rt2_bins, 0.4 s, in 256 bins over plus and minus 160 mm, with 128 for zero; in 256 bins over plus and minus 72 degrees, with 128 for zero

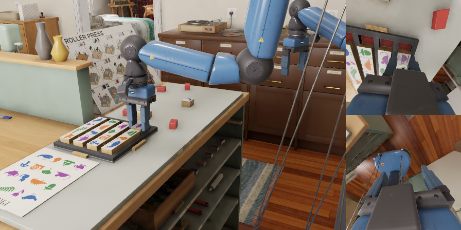R 314 -216 106, 0 0 -100, 0 -100 0, 94. L 346 461 52, 0 0 -100, -91 -42 0, 33. Base. Camera -480 929 456, 76 -54 -37, -59 -81 -3

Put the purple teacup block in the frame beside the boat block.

0 128 128 128 128 128 128 0 127 132 125 128 128 128 125 128 128 128
